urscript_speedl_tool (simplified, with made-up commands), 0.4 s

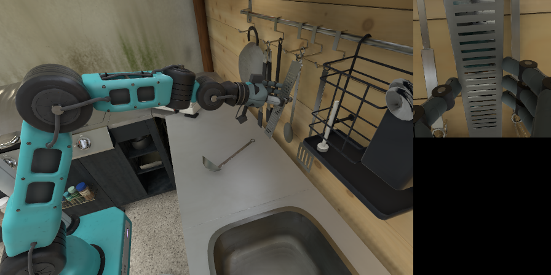R 175 291 508, 91 31 28, -30 0 95, 37, tips 0 -27 121, 19 24 123, 0 25 123, -19 25 123. Camera 613, -9 63 77, 99 15 0

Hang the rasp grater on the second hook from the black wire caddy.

speedl(in_tool([-0.015, -0.003, 0.105, 0.00, -0.59, 0.01]), a=5)
rq_move(203)
set_thumb([0.000, 0.000, 0.000])
set_index([0.000, 0.000, 0.000])
set_middle([0.000, 0.000, 0.000])
set_ring([0.000, 0.000, 0.000])
